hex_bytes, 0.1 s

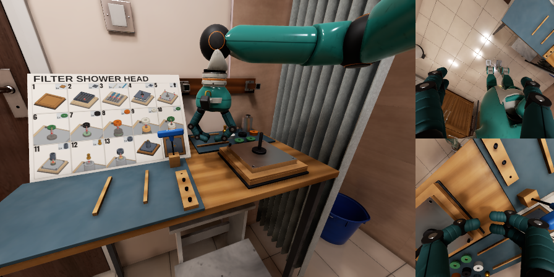R 11 163 385, -3 100 0, -97 -3 23, 14, tips 0 -16 129, 12 15 131, -12 15 130. L -298 -137 -91, 0 100 0, 62 0 78, 126, tips 0 75 145, 12 -74 147, -12 -74 147. Base. Head -52 22. Camera 252, 0 37 93, 100 0 0

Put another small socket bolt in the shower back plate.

89686B7FC801802715E38800800800800800800800800800800800800800800800000800800800800800800800800800800800800800800
